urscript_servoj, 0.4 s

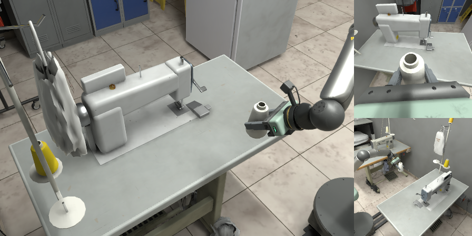R joints 42 42 55 93 -91 81 116, 626 -230 272, 19 -78 -60, -97 -24 0, 51. Torso joints 489. Base. Camera 1210 242 992, -39 -59 -70, -83 56 -1
servoj([0.7409, 0.7400, 0.9515, 1.6296, -1.5883, 1.4119, 2.0178])
rq_move(136)
set_torso([0.489])
set_base([0.000, 0.000, 0.0000])

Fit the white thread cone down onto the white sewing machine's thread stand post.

servoj([0.7394, 0.7420, 0.9502, 1.6255, -1.5888, 1.4128, 2.0153])
rq_move(147)
set_base([0.102, -0.001, -0.0010])
